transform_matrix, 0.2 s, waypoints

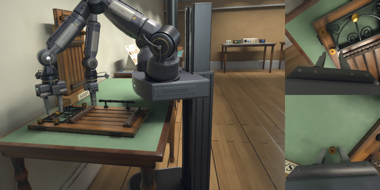R 395 -130 20, 0 0 -100, -25 97 0, 42. L 536 170 85, 0 0 -100, -80 -60 0, 42. Base. Camera 300 1126 385, -14 -95 -26, -99 16 -4
right matrix: -0.968 -0.252 -0.002 0.395 -0.252 0.968 -0.001 -0.130 0.003 -0.001 -1.000 0.020; gripper: 0.042
left matrix: 0.603 -0.798 -0.002 0.536 -0.798 -0.603 -0.004 0.170 0.002 0.004 -1.000 0.085; gripper: 0.042
base: 0.000 0.000 0.000

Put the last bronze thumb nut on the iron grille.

right matrix: -0.969 -0.248 -0.001 0.395 -0.248 0.969 -0.002 -0.130 0.001 -0.001 -1.000 0.016
left matrix: 0.602 -0.798 -0.003 0.536 -0.798 -0.602 -0.004 0.170 0.002 0.004 -1.000 0.085
